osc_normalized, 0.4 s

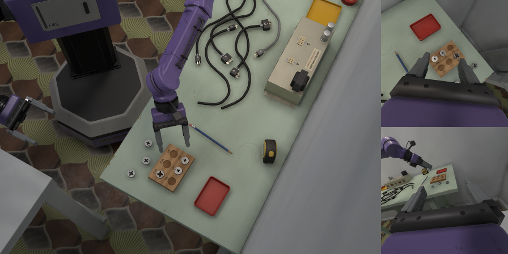R 502 -150 145, 67 74 -7, 73 -67 -14, 94. L 659 214 126, 63 -4 -78, -6 -100 0, 70. Camera 1107 116 1368, -36 12 -92, 28 96 1

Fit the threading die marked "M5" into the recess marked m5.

done
